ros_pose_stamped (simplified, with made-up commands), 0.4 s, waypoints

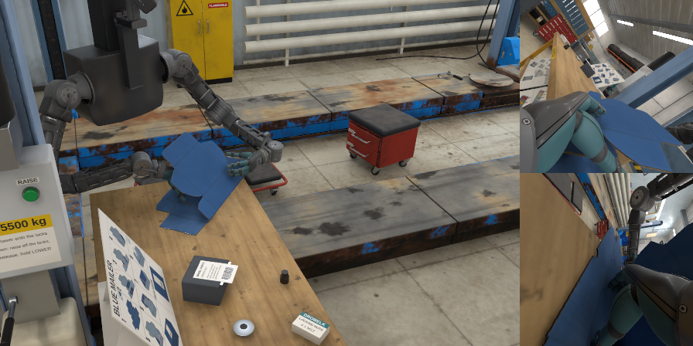R 379 23 833, 69 21 -70, -27 96 3, 92, tips 11 -5 124, 17 103 125, 4 100 125, -12 101 122. L 376 227 888, -64 -77 3, -77 64 0, 96, tips 15 12 123, 21 -102 125, 4 -106 126, -12 -107 121. Base. Camera 1708 -960 1879, -60 62 -51, 71 70 1
right_pose: {position: {x: 0.3786, y: 0.0227, z: 0.8326}, orientation: {x: -0.119, y: 0.913, z: 0.068, w: 0.384}}
right_gripper: {position: 0.0916}
right_thumb: {thumb_x: 0.0111, thumb_y: -0.0055, thumb_z: 0.1239}
right_index: {index_x: 0.0171, index_y: 0.1025, index_z: 0.1247}
right_middle: {middle_x: 0.0037, middle_y: 0.0997, middle_z: 0.1252}
right_ring: {ring_x: -0.0124, ring_y: 0.1010, ring_z: 0.1216}
left_pose: {position: {x: 0.3757, y: 0.2266, z: 0.8879}, orientation: {x: 0.293, y: -0.631, z: 0.304, w: 0.651}}
left_gripper: {position: 0.0960}
left_thumb: {thumb_x: 0.0151, thumb_y: 0.0123, thumb_z: 0.1230}
left_index: {index_x: 0.0207, index_y: -0.1025, index_z: 0.1252}
left_middle: {middle_x: 0.0039, middle_y: -0.1059, middle_z: 0.1256}
left_ring: {ring_x: -0.0117, ring_y: -0.1070, ring_z: 0.1214}
base: {forward: 0.0000, left: 0.0000, turn_left: 0.000}

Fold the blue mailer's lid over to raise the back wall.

right_pose: {position: {x: 0.3782, y: 0.0210, z: 0.8255}, orientation: {x: -0.121, y: 0.916, z: 0.058, w: 0.379}}
right_gripper: {position: 0.0888}
right_thumb: {thumb_x: 0.0150, thumb_y: -0.0046, thumb_z: 0.1248}
right_index: {index_x: 0.0212, index_y: 0.0997, index_z: 0.1258}
right_middle: {middle_x: 0.0038, middle_y: 0.0999, middle_z: 0.1252}
right_ring: {ring_x: -0.0125, ring_y: 0.1015, ring_z: 0.1217}
left_pose: {position: {x: 0.3728, y: 0.2256, z: 0.8830}, orientation: {x: 0.301, y: -0.627, z: 0.294, w: 0.655}}
left_thumb: {thumb_x: 0.0150, thumb_y: 0.0120, thumb_z: 0.1231}
left_index: {index_x: 0.0208, index_y: -0.1059, index_z: 0.1239}
left_middle: {middle_x: 0.0045, middle_y: -0.1075, middle_z: 0.1252}
left_ring: {ring_x: -0.0217, ring_y: -0.1033, ring_z: 0.1223}
base: {forward: -0.0003, left: 0.0003, turn_left: 0.000}
